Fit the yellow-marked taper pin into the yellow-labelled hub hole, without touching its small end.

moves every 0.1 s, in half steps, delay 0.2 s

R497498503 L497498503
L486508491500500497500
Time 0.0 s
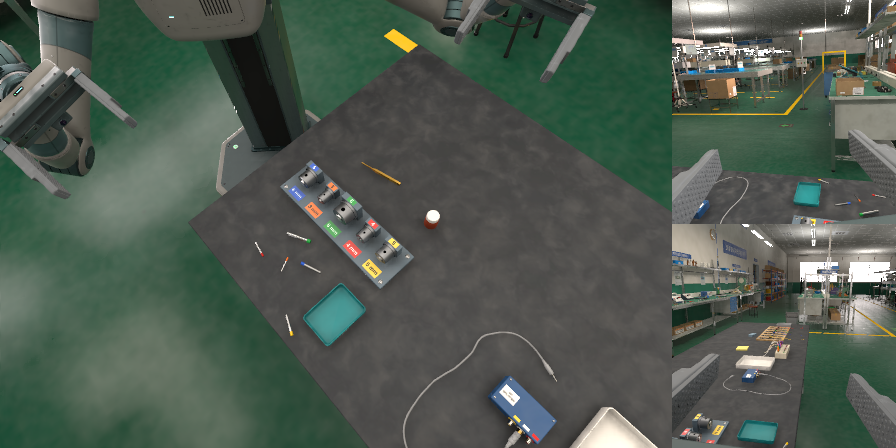C565 R403602330576507436435514425128e318674386 L551602365444507417417492555128e560661468

L470526476500500494500
L449546455499500487500
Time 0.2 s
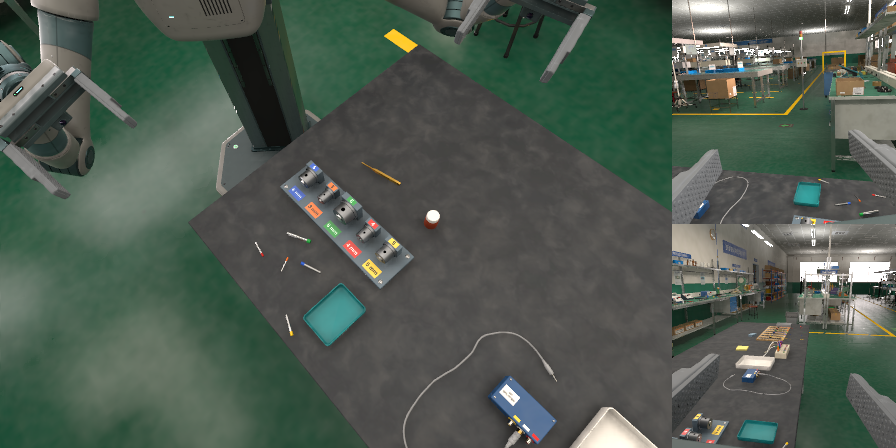C565 R403602330576507436435514425128e318674386 L550603365444507417417492555128e560662468

L434560436499500479500
L420566425496502470500
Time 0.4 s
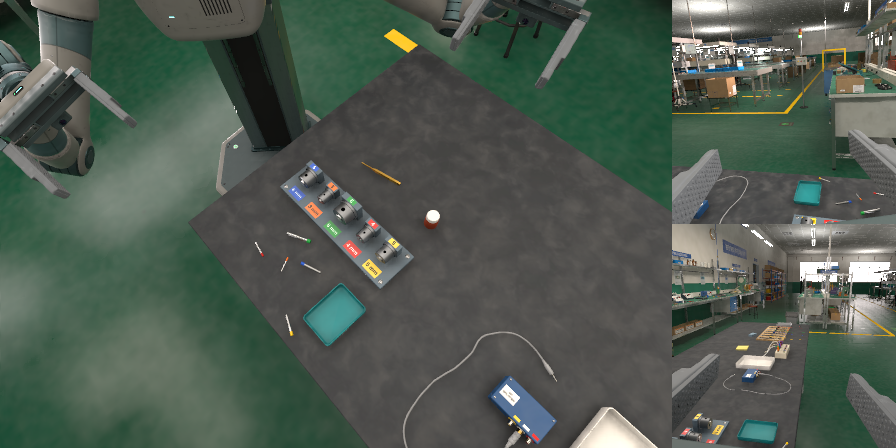C565 R403602330576507436435514425128e318674386 L547606361444509417417494555128e559663468

L414566419496502465500
L411566419496502462500
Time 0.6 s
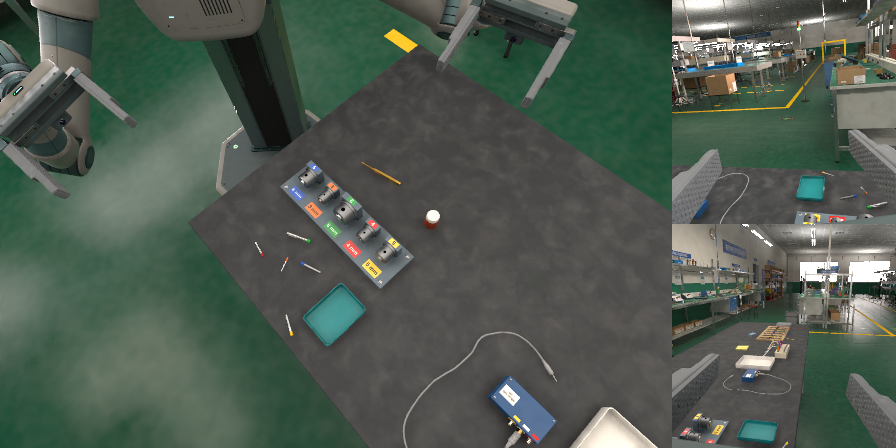C565 R403602330576507436435514425128e318674386 L541612355445512418417501556128e558664466

L411564419496504459500
L410562418496506456500
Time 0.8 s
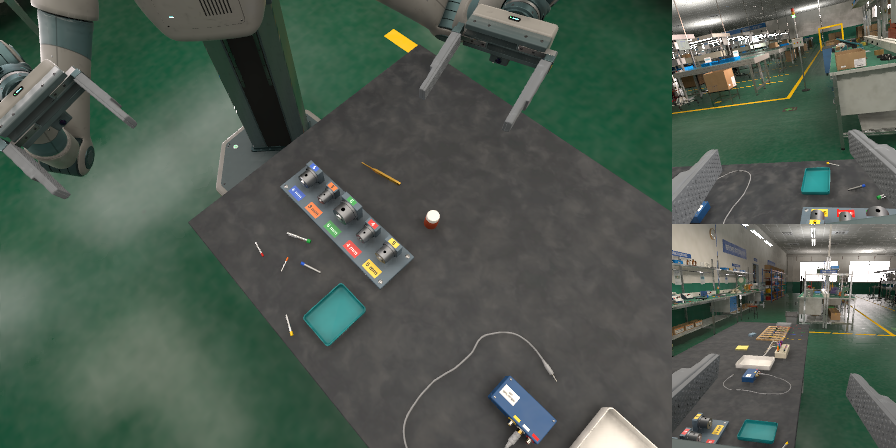C565 R403602330576507436435514425128e318674386 L536616350445516418418508556128e558664465

L410560418496506453500
L408560416497508452500
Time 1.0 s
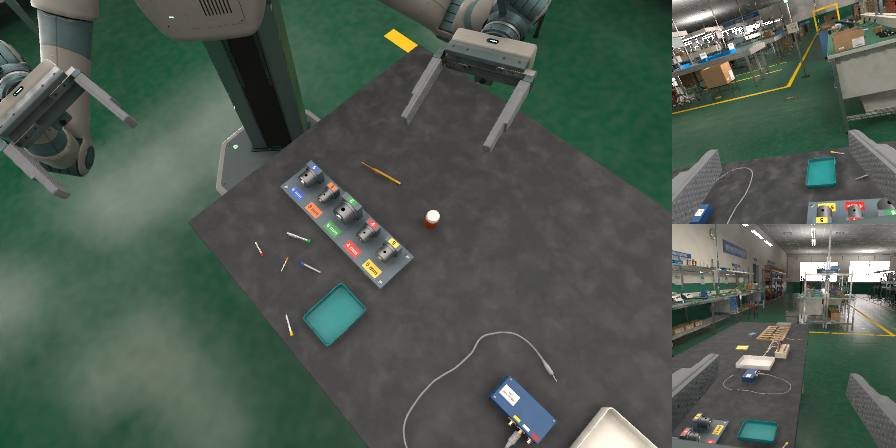C565 R403602330576507436435514425128e318674386 L527623341447523418421520557128e560662461

L410558418497510449500
L411556419499512448500
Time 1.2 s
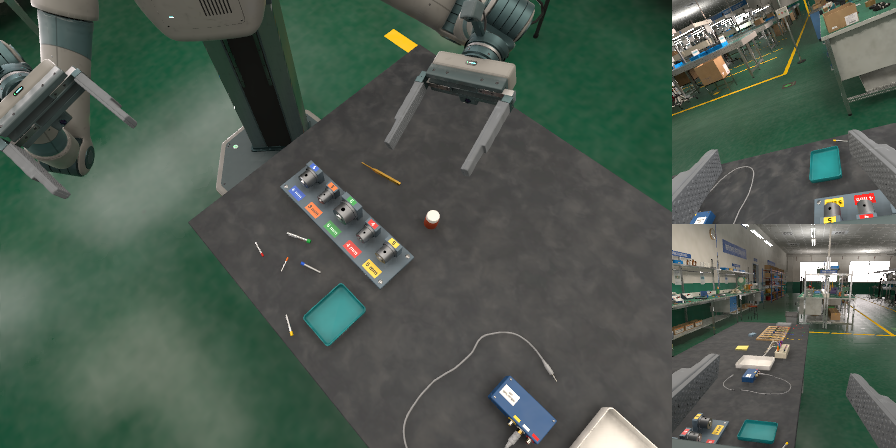C565 R403602330576507436435514425128e318674386 L519628334449529419425531559128e563658456

L415554421499514448500
L420552425499514448500e500462384
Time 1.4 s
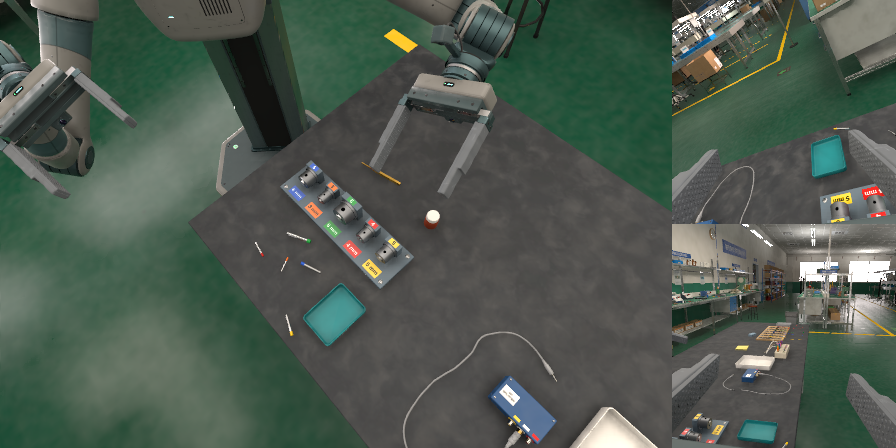C565 R403602330576507436435514425128e318674386 L514632328450534420431539560128e564655453

L424550426500516449500e474498371
L422550428499518448480e452518364
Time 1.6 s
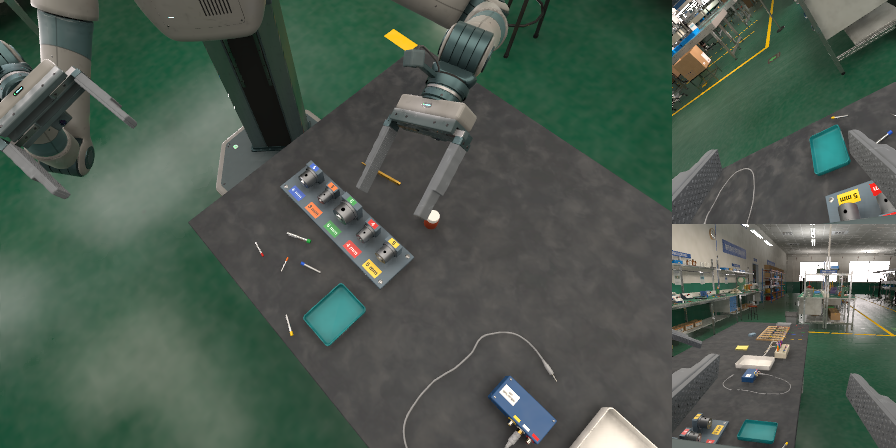C565 R403602330576507436435514425128e318674386 L505638320453543423442551564128e567648441

L418552423502524445500
L414554419503528441462
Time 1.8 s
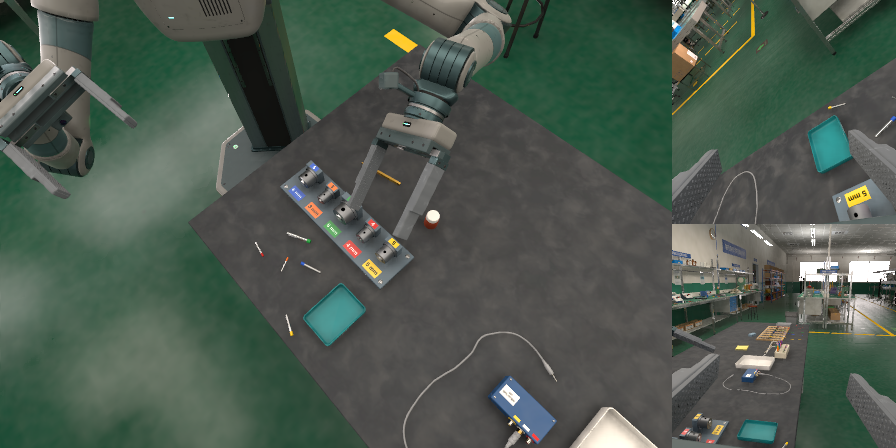C565 R403602330576507436435514425128e318674386 L499642314456550425453559566126e564649430

L411556419503532438500
L413558421504536434480
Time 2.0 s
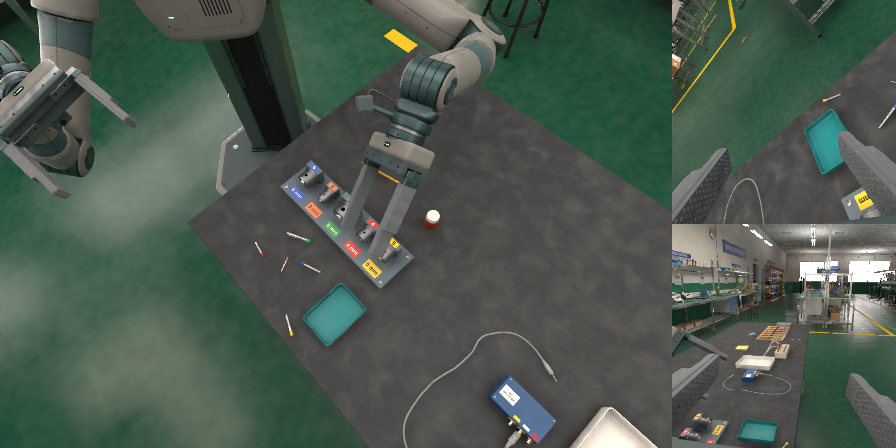C565 R403602330576507436435514425128e318674386 L494646309458555428464563569094e561650424

L417558425507540434500
L422558428507544434480
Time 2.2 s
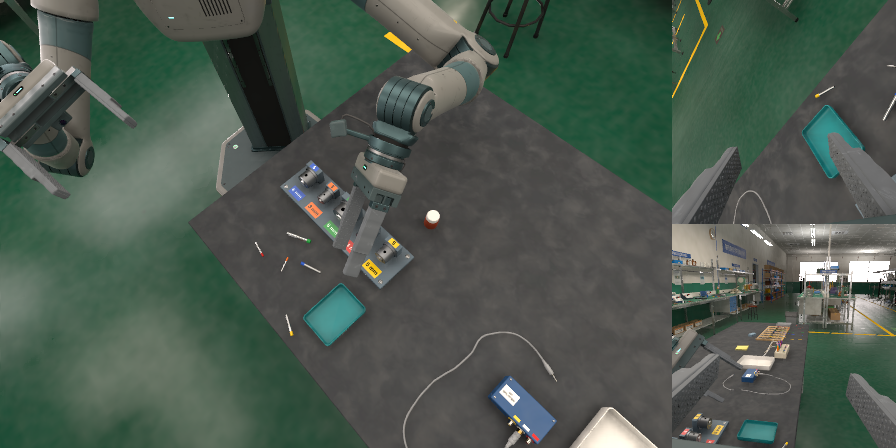C565 R403602330576507436435514425128e318674386 L487651302462563432482567572074e556650412

L428556433510546436500
L435556440511548438500
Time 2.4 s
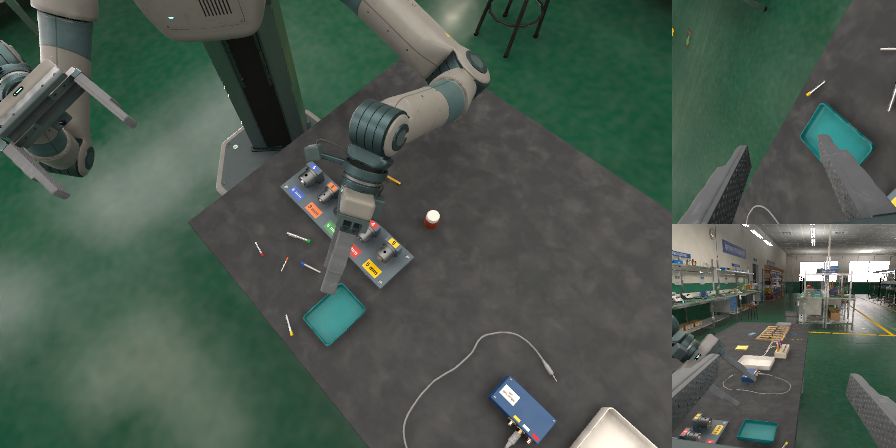C565 R403602330576507436435514425128e318674386 L478657294469573439509566574048e545647395

L442552448514550441500
L448550453516554442500
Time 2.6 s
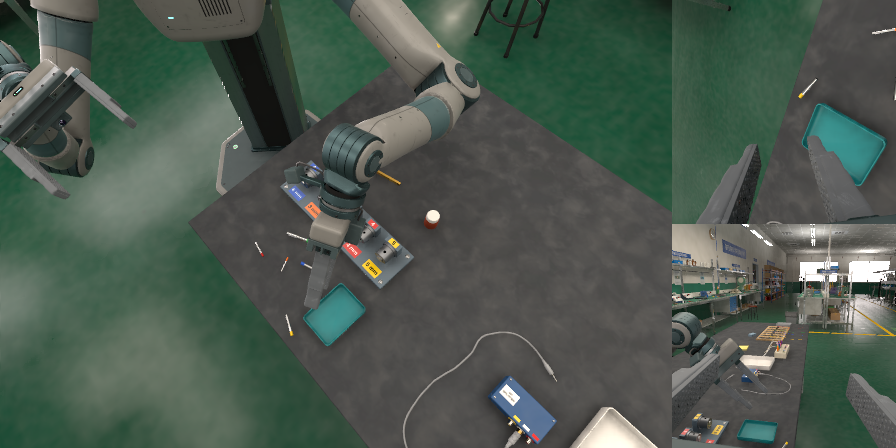C565 R403602330576507436435514425128e318674386 L474661289473578444526562574048e542646390

L455548457519556445500
L462546465521558448500
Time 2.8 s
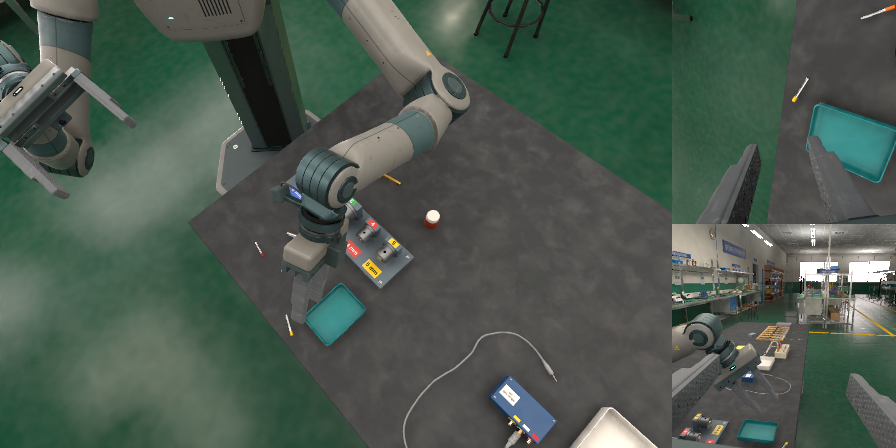C565 R402602330576507436435514425128e318674386 L468667284481586453551550570048e531640377

L470544470524558451500
L477542477526560455500e403458436
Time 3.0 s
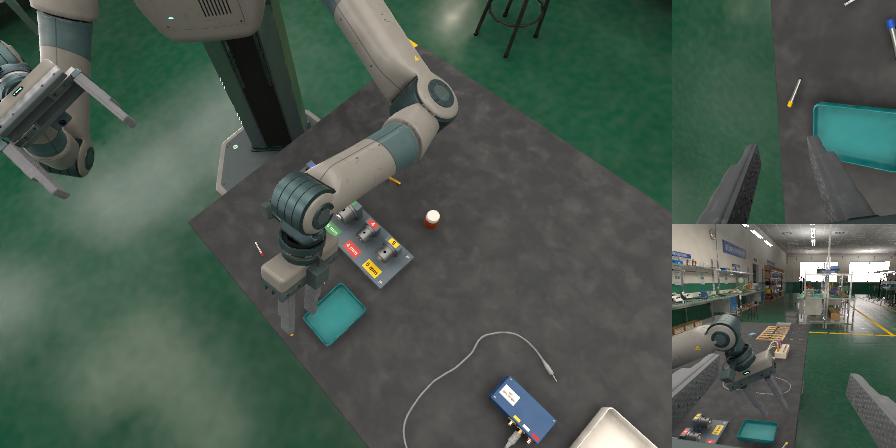C565 R402602330576507436435514425128e318674386 L465671280487591461569537562048e524636371

L483538483526556460500
L489534489523552466500
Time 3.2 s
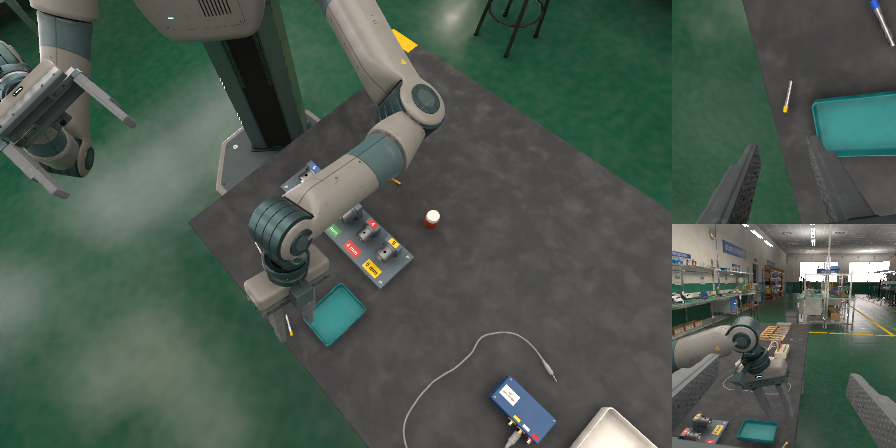C565 R402602330576507436435514425128e318674386 L463674279492594467580526555048e520633368

L493532493518542473500
L496530496513530482500
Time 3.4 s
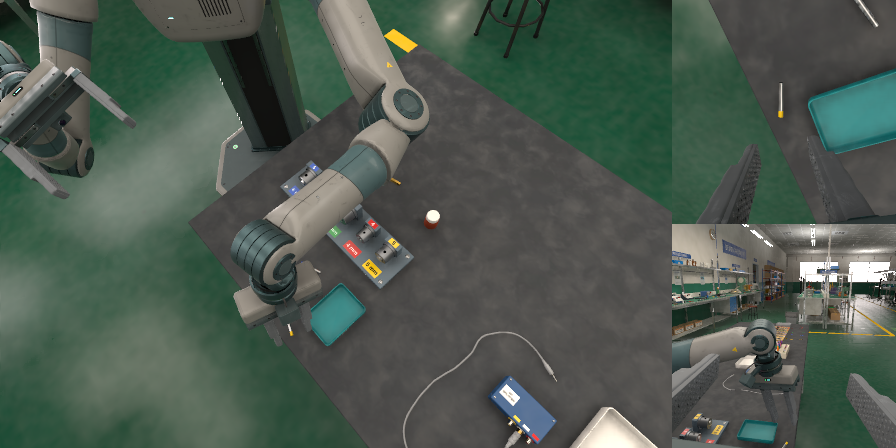C565 R402602330576507436435514425128e318674386 L462678277499597477592510539048e509629361

L497522500507516490500
hold
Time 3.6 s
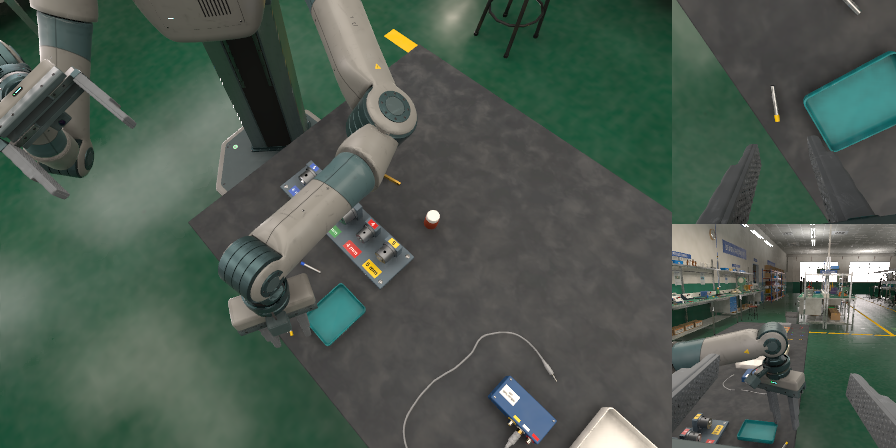C565 R402602330576507436435514425128e318674386 L461680276503598481595503531048e507628360

L501500501501502499500
L501498501
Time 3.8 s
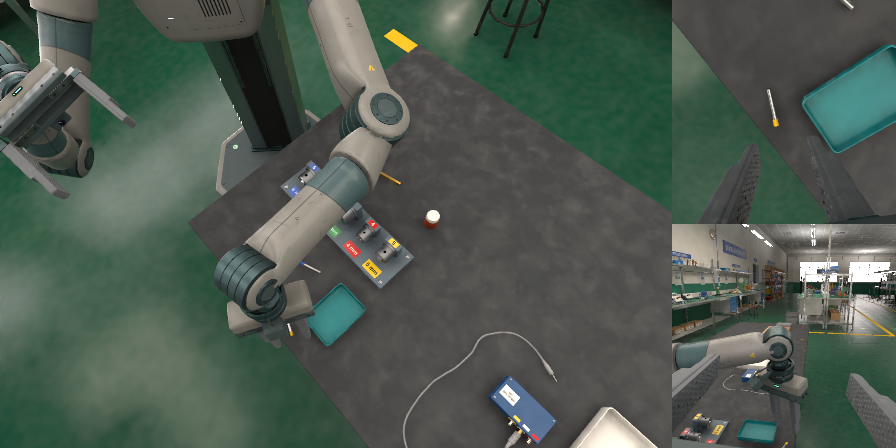C565 R402602330576507436435514425128e318674386 L461683276505598483596500527048e504627359

hold
hold
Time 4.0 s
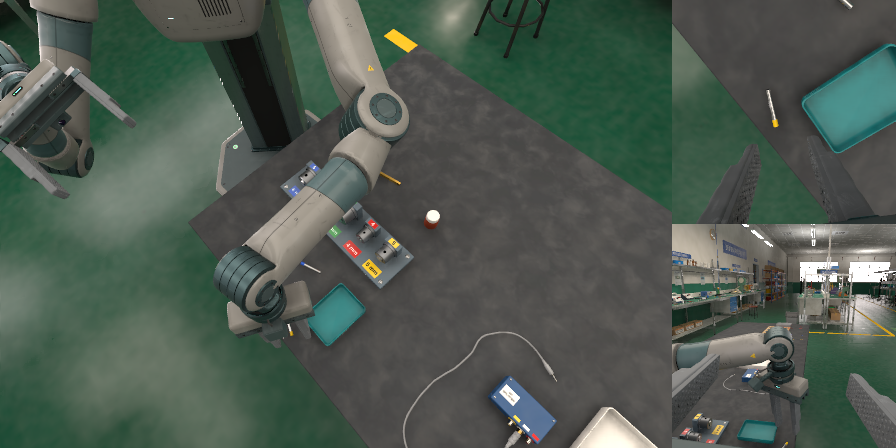C565 R402602330576507436435514425128e318674386 L461682276505599484596500526048e503627359

hold
hold
hold
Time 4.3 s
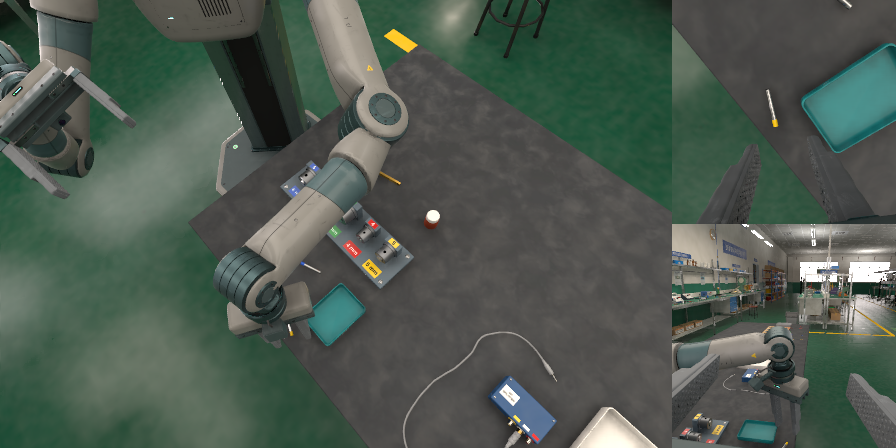C565 R402602330576507436435514425128e318674386 L461683276505599484596500527048e503627359

L500496506
hold
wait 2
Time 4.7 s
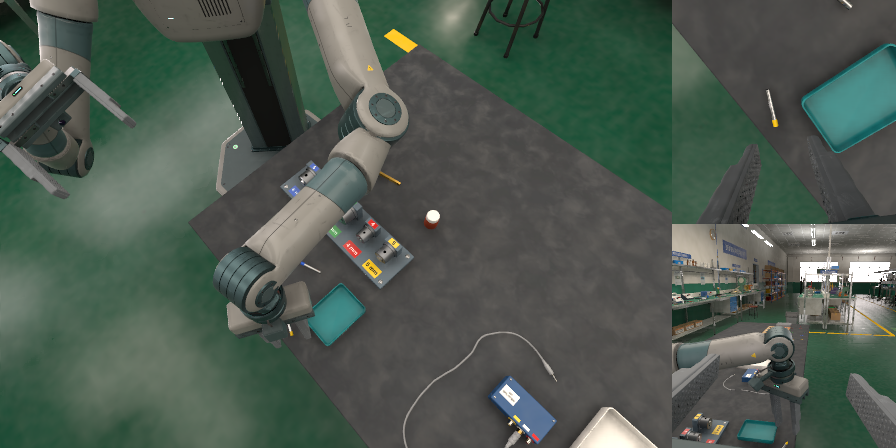C565 R402602330576507436435514425128e318674386 L461682276505599484596500527048e503627359

L500498503500500500474
L494508508500498500500
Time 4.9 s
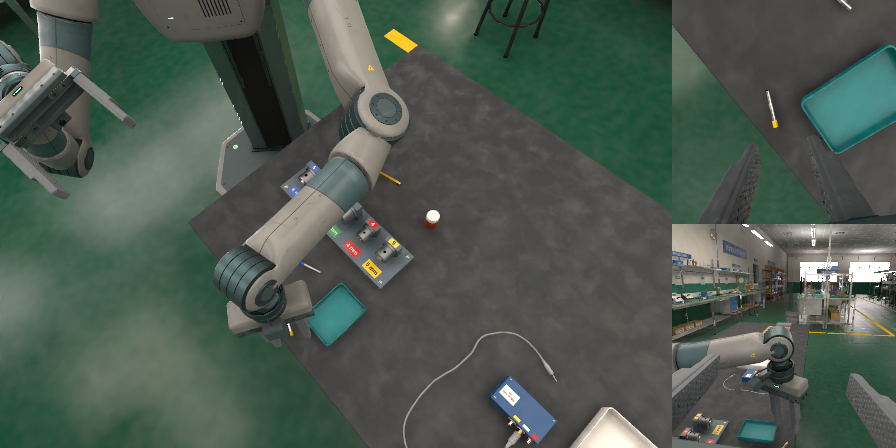C565 R402602330576507436435514425128e318674386 L461682276505599484596500527048e503627359

L489518514499494501500
L486532517499492501500
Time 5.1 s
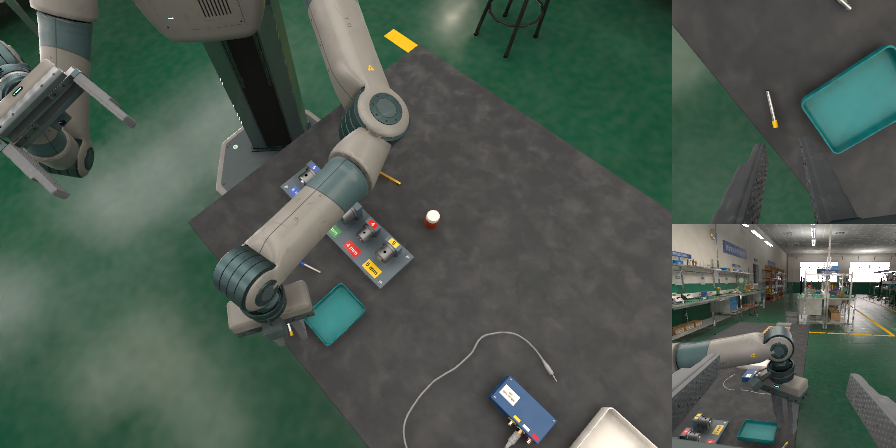C565 R402602330576507436435514425128e318674386 L461682276505599484596500527022e503627359

L489538514499492501500
L493538510500494500500
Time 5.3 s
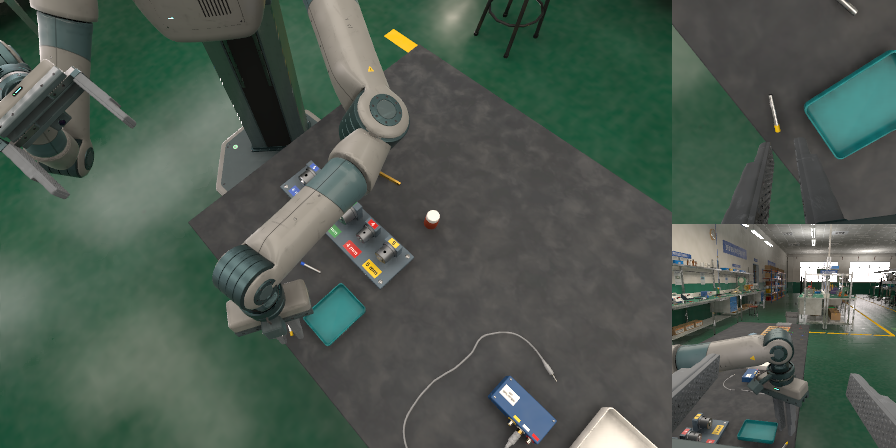C565 R402602330576507436435514425128e318674386 L460684277505599483596500528022e504628359

L497534506
L497526503
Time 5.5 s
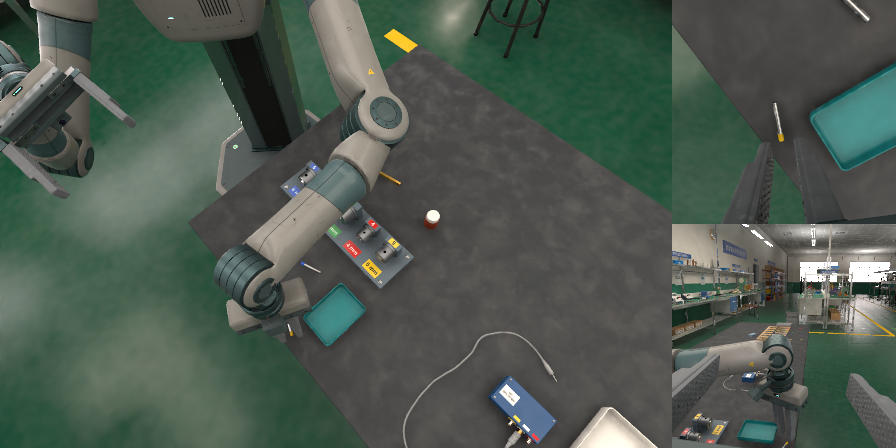C565 R402602330576507436435514425128e318674386 L459689278505598483595500531022e504631360

L500520503
hold
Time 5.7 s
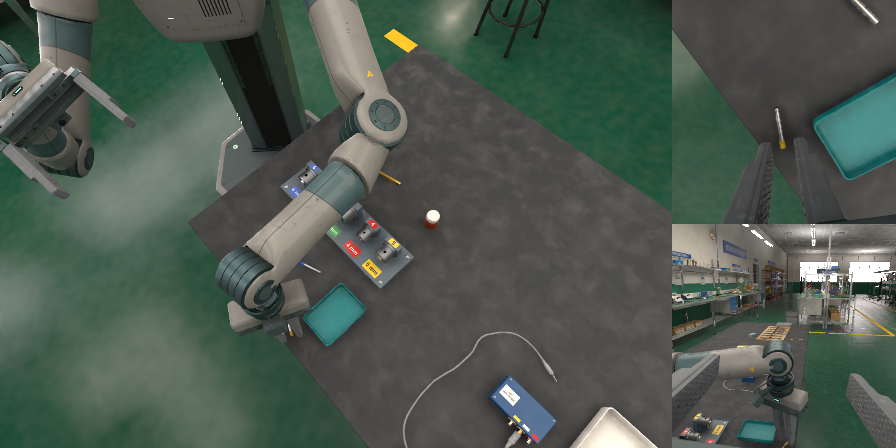C565 R402602330576507436435514425128e318674386 L459691279505598484595500531022e503632360

L500504503500500500478
hold
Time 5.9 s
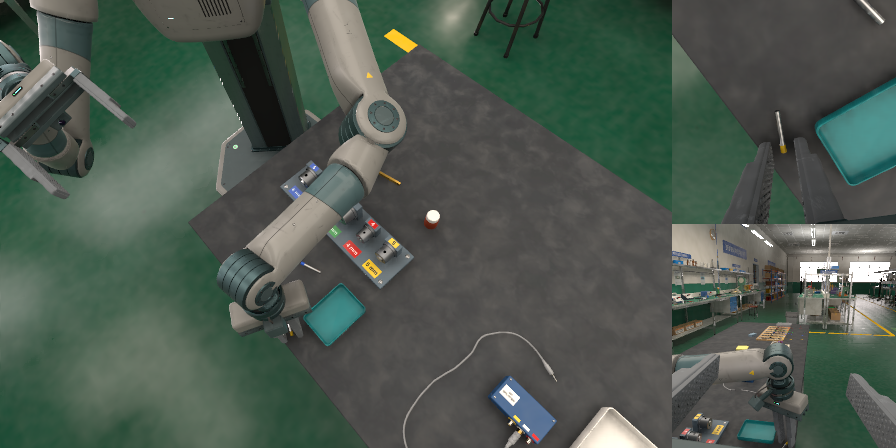C565 R402602330576507436435514425128e318674386 L459693279505598484595500531022e503633360

hold
hold
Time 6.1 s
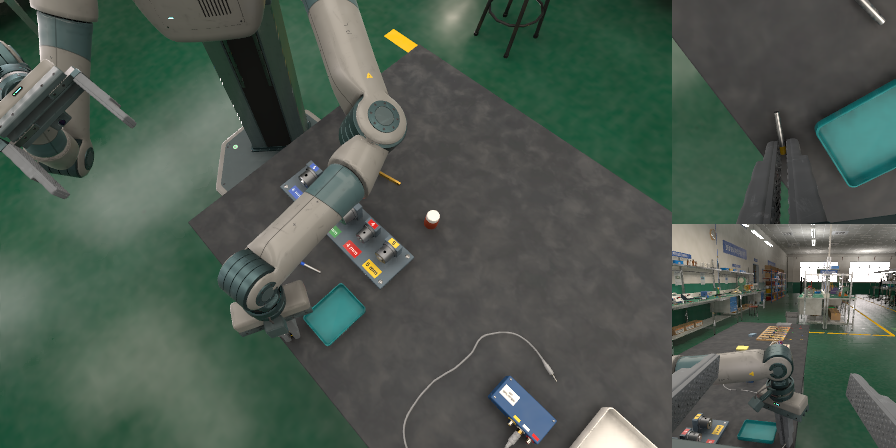C565 R402602330576507436435514425128e318674386 L459693279505598484595500531005e503633360

L500496503
L501484504500496500500
L503470511500486500500
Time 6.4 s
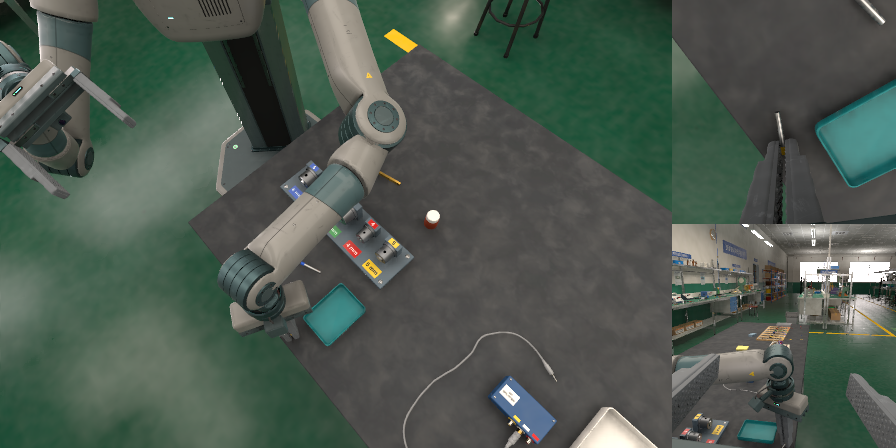C565 R402602330576507436435514425128e318674386 L459693279505599484595500531005e503633360

L506460528500464500500
L510462550500440500500e510508507
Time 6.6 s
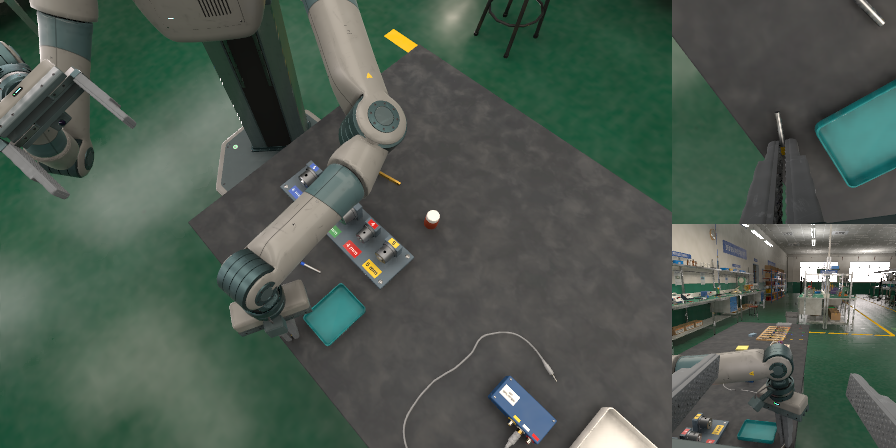C565 R402603330576507436435514425128e318674386 L459692279506599484595500532005e503633360

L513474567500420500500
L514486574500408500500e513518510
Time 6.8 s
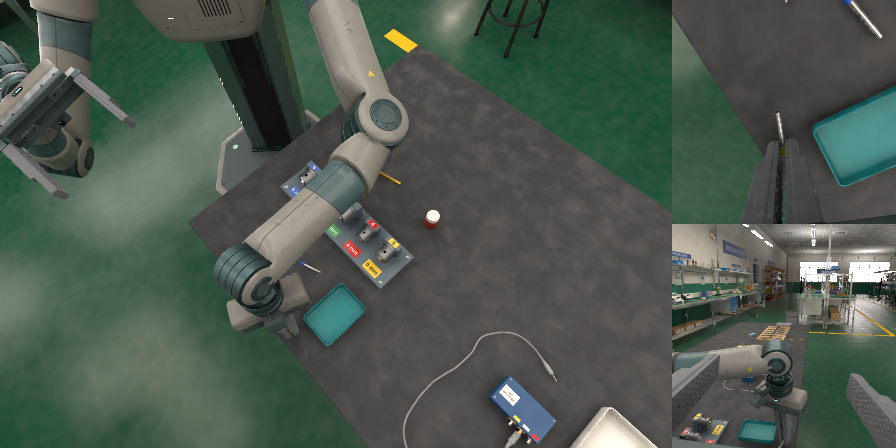C565 R402602330576507436435514425128e318674386 L459688282508598484589500547005e505632361

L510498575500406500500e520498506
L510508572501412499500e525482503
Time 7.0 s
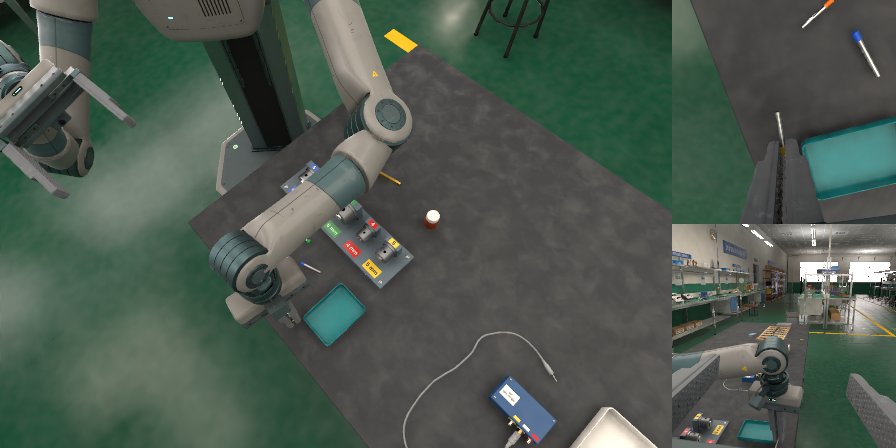C565 R402602330576507436436514425128e318674386 L460686286510598486578501562005e506633361

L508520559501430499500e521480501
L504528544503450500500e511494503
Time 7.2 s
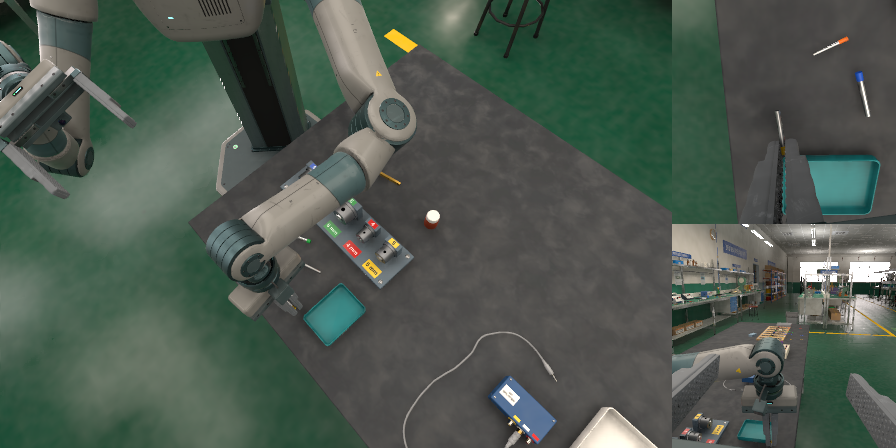C565 R402602330576507436435514425128e318674386 L461687294515598490554501584005e509633363

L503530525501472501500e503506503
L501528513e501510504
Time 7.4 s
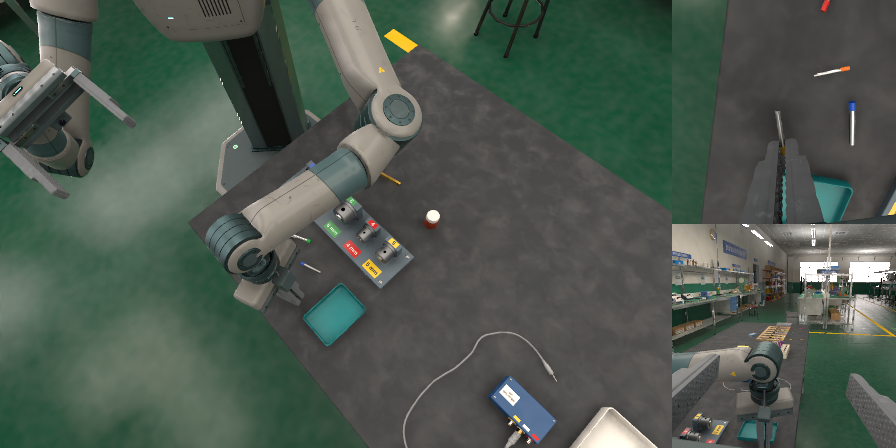C565 R402602330576507436435514425128e318674386 L462689298517598493539500592005e511632363

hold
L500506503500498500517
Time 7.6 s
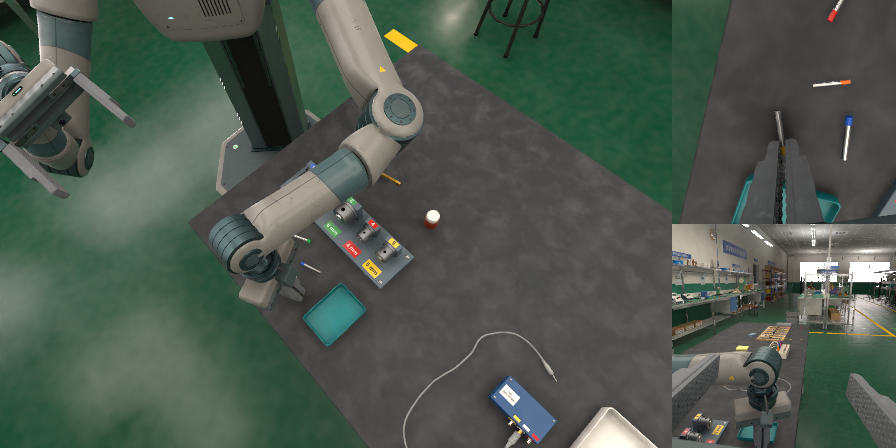C565 R402602330576507436435514425128e318674386 L462692299516598494534500594005e511633363

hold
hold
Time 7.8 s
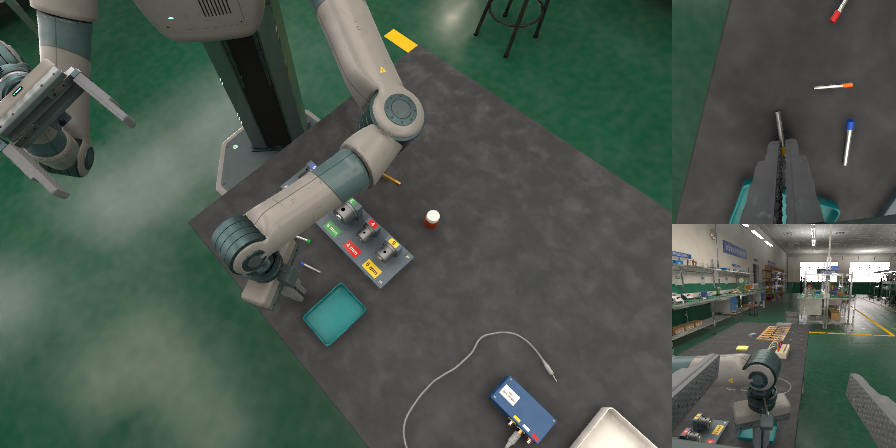C565 R402602330576507436435514425128e318674386 L462692299516599494534500594013e511633363

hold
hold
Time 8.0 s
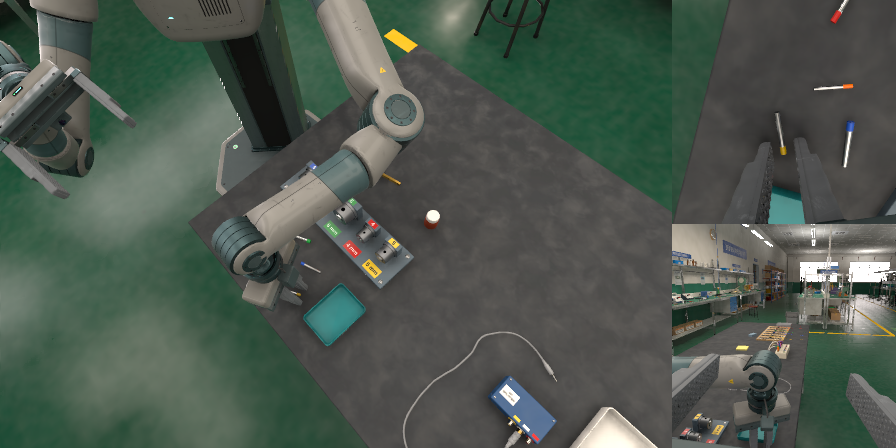C565 R402602330576507436435514425128e318674386 L462693299516598494533500594022e511633363

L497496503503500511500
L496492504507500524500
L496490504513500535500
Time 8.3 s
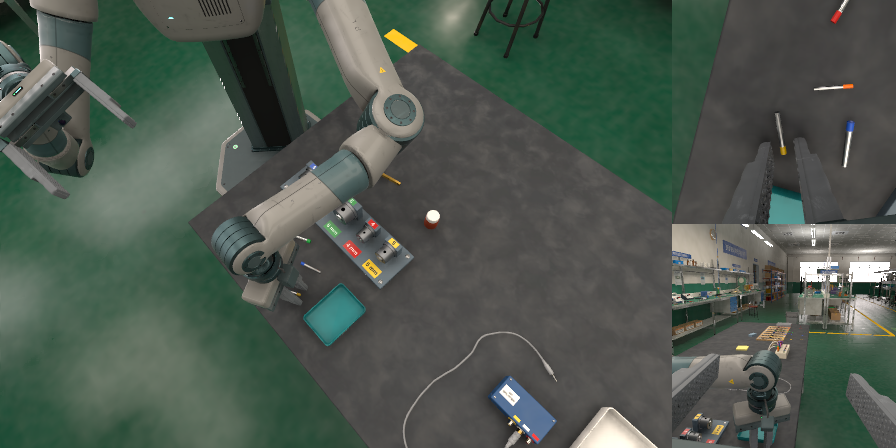C565 R402602330576507436435514425128e318674386 L462693299515599495533500594022e511633363

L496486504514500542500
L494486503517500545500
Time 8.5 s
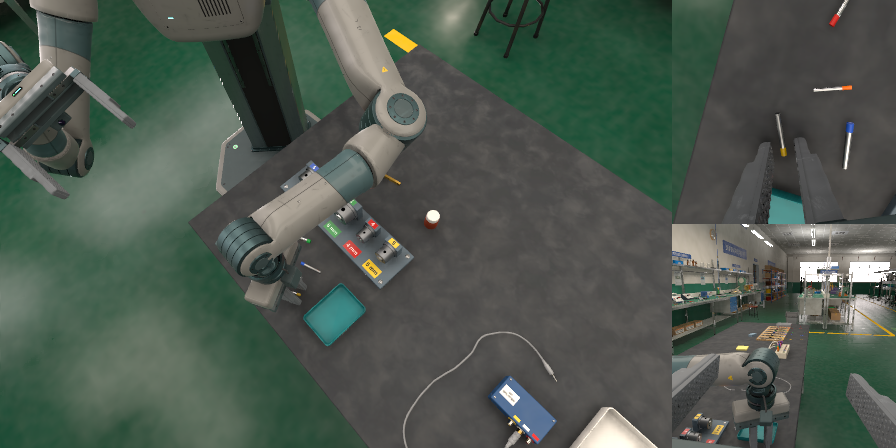C565 R402602330576507436435514425128e318674386 L461692299507600497533500594022e513634365

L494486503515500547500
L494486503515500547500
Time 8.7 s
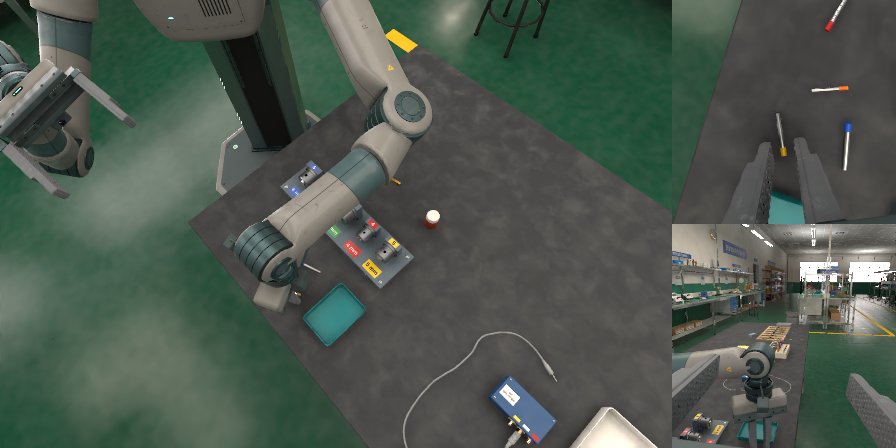C565 R402602330576507436435514425128e318674386 L461691300497600501533500594022e515634365

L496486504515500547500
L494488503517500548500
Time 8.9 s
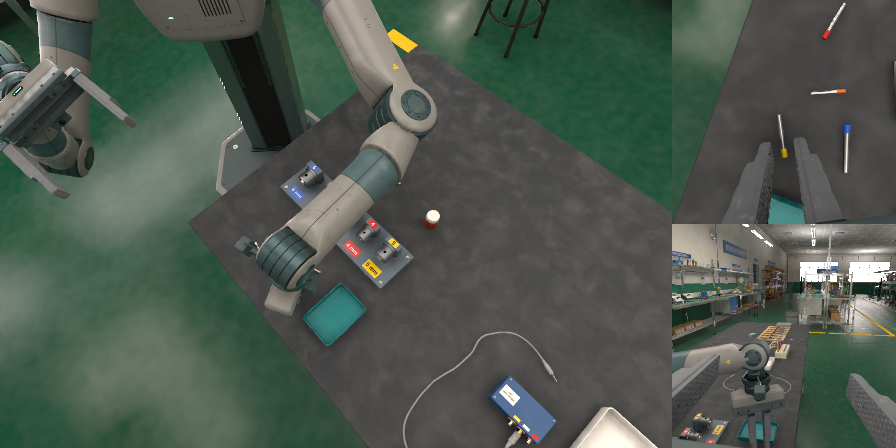C565 R402602330576507436435514425128e318674386 L461690300481598507533500594022e518635367

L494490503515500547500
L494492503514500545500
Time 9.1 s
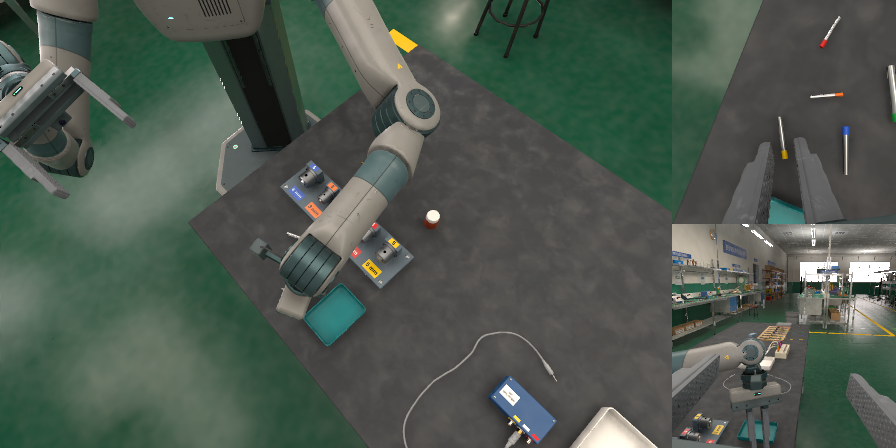C565 R402602330576507436435514425128e318674386 L460689300468594511533500594022e519637368

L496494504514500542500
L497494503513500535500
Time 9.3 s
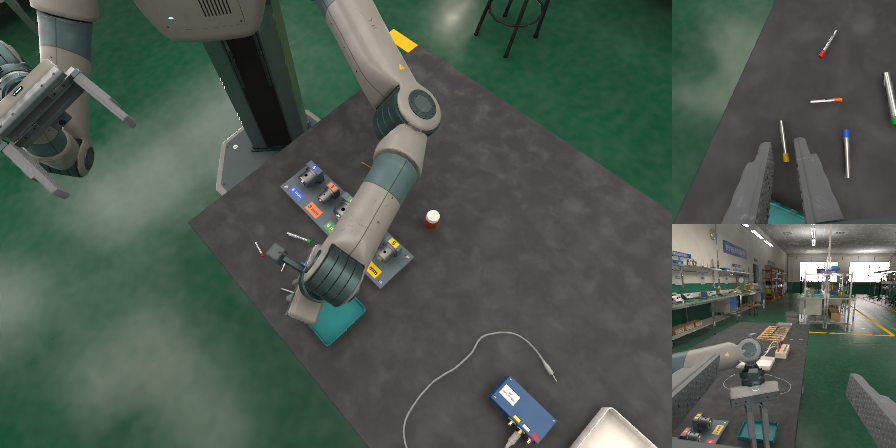C565 R402602330576507436435514425128e318674386 L460689300456588515533500594022e519638369

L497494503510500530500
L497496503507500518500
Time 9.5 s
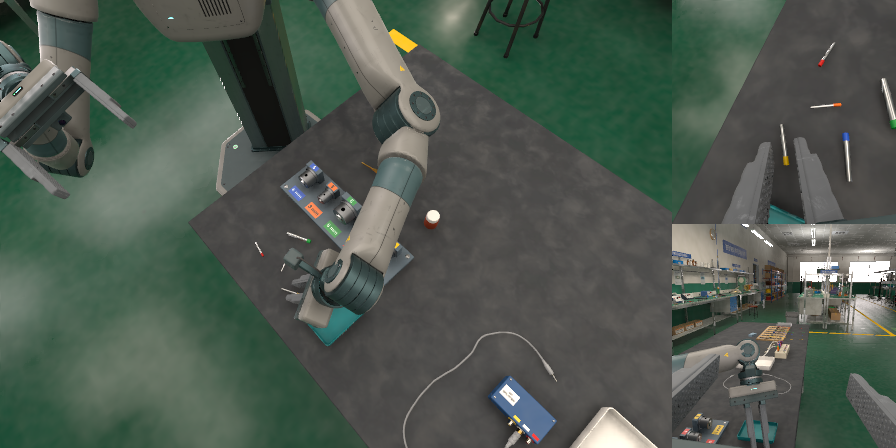C565 R402602330576507436435514425128e318674386 L460688300448583518533500594022e519639369

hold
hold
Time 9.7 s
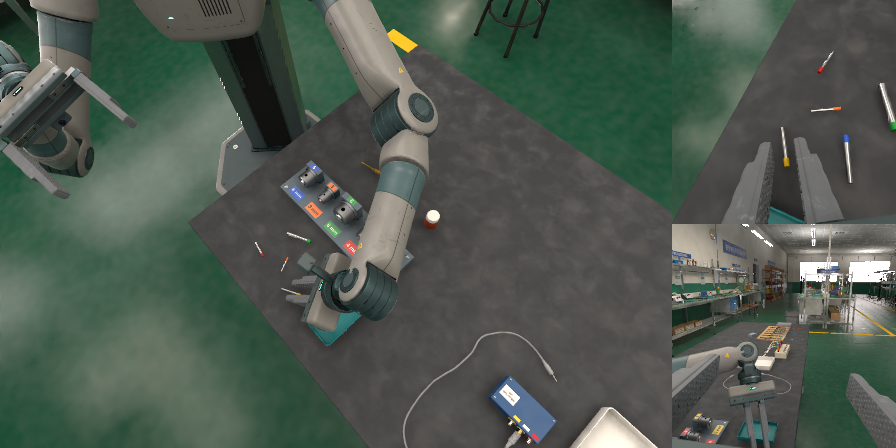C565 R402602330576507436435514425128e318674386 L460688300440578521533500594022e518640369

hold
hold
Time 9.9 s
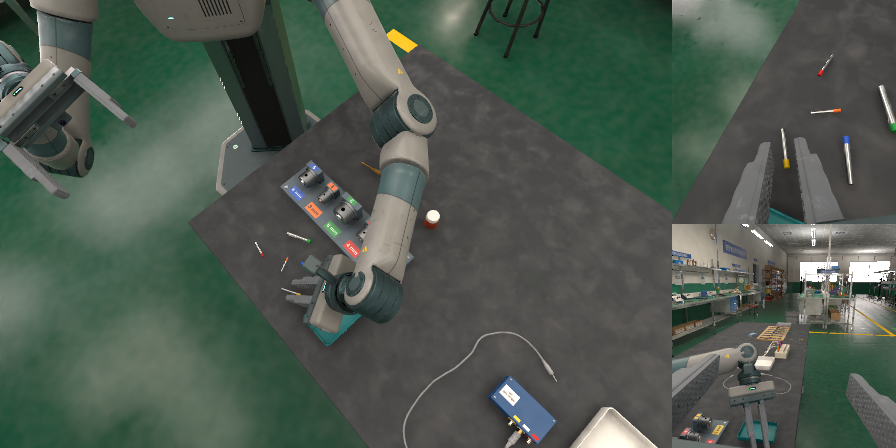C565 R402602330576507436435514425128e318674386 L459688300439577521533500594022e518640369

L499506504
L499514504500502500500
L499520504
L500516503
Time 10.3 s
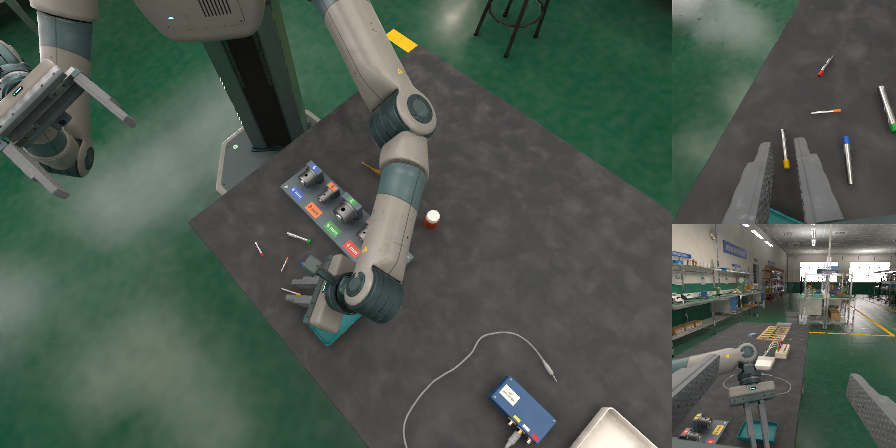C565 R402602330576507436435514425128e318674386 L459688300439577521533500594022e518640369

hold
hold
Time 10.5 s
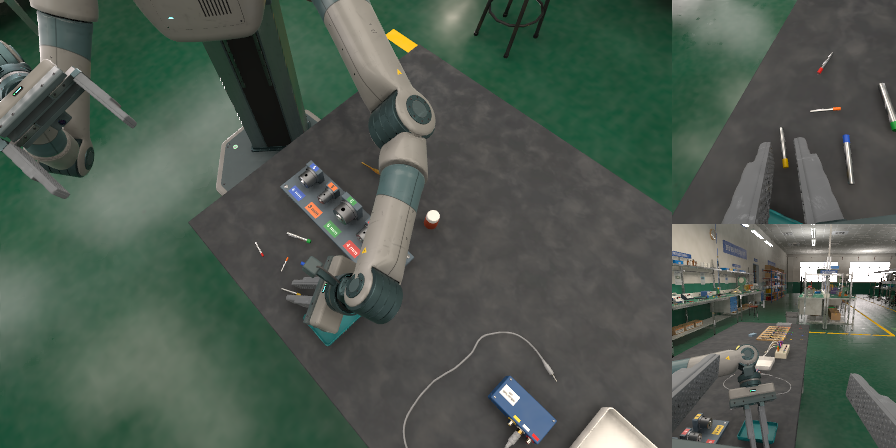C565 R402602330576507436435514425128e318674386 L459691300439577522534500594022e517641369

hold
L499500501499500499478
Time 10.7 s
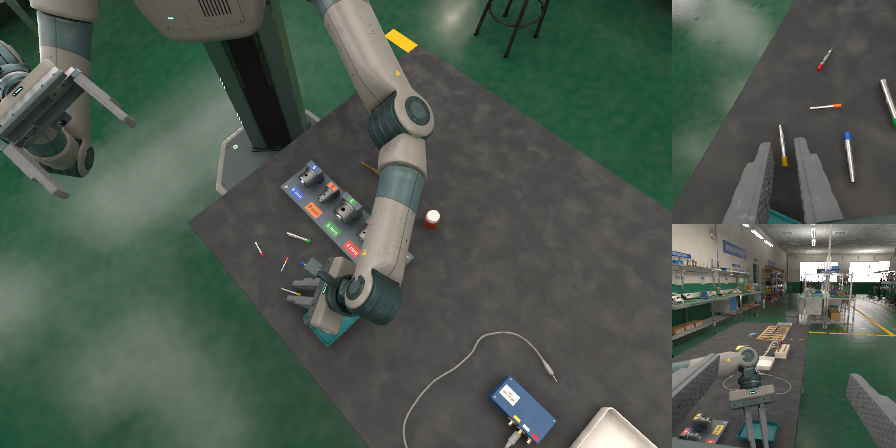C565 R402602330576507436435514425128e318674386 L459691300439576522534500594022e517642369

hold
hold
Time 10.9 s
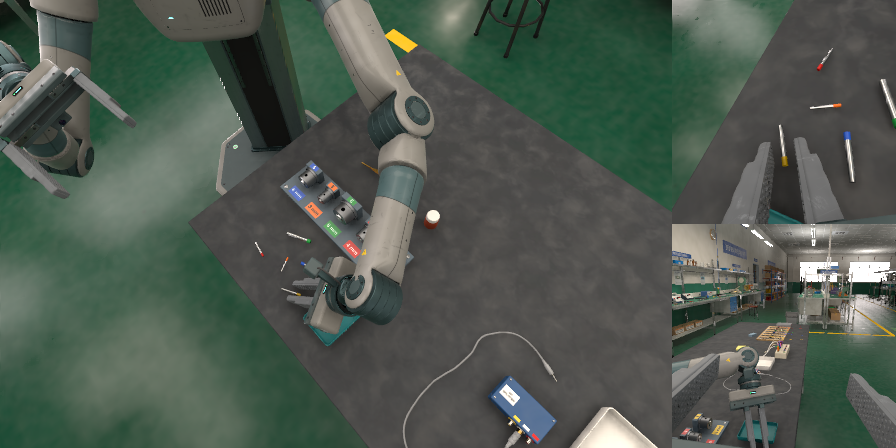C565 R402602330576507436435514425128e318674386 L460691300440577522534500594007e517641369

hold
L499496501
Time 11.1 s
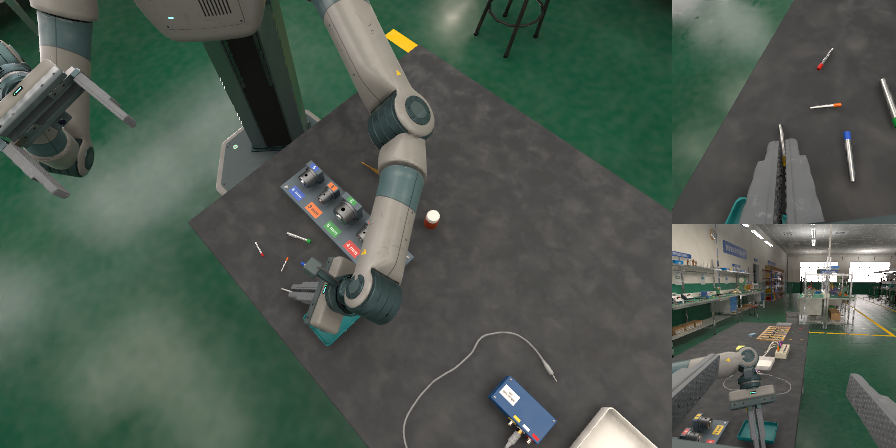C565 R402602330576507436435514425128e318674386 L459691300440577522534500594005e517641369

L500486503
L500474503
L500458503
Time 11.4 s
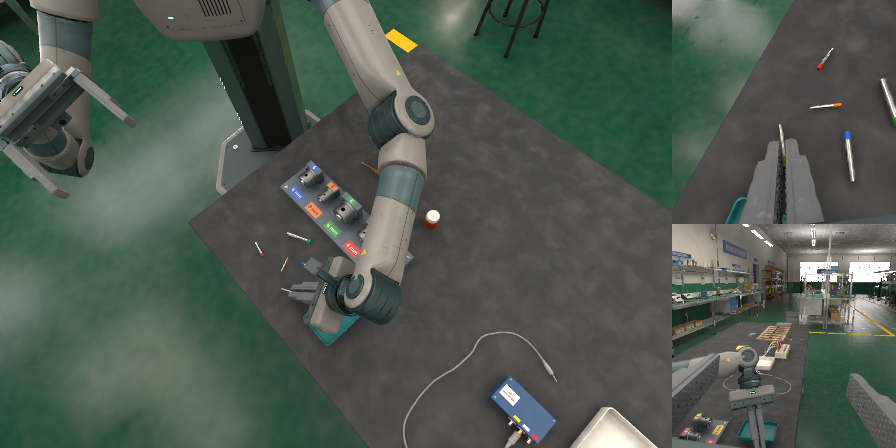C565 R402602330576507436435514425128e318674386 L459691300440577522534500594005e517641369

L499450504
L497450503
